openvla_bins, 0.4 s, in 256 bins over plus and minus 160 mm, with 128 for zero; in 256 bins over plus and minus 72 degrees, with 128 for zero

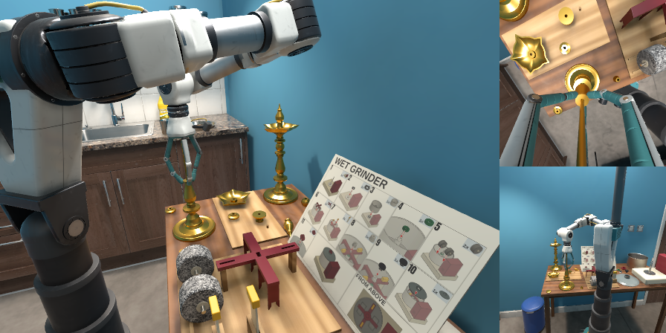R -195 43 851, 5 94 35, -60 31 -74, 22, tips 0 -17 199, 14 8 199, -16 10 200. Base. Camera 509, -5 -94 -35

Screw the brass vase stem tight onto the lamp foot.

128 128 128 132 203 156 11 128 128 128 128 128 128 128 128 128 128 128 128
